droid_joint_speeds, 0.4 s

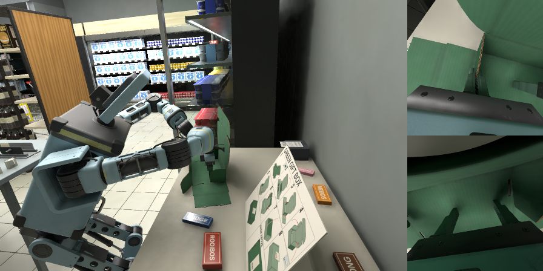R joints 128 1 -103 65 -80 80 -111, 575 31 15, 1 0 -100, -11 -99 0, 79. L joints 145 40 -122 111 -113 56 -105, 594 193 43, 52 -4 -85, -9 -100 -1, 3. Torso joints 311. Base. Camera 386 -962 604, 16 92 -35, 98 -20 -7

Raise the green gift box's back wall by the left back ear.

[0.21, 0.06, 0.13, 0.13, 0.11, 0.19, 0.06, 0.66, 0.00, 0.03, -0.07, 0.13, -0.27, -0.03, 0.25, 1.00, 0.004, 0.000, 0.000, 0.000]
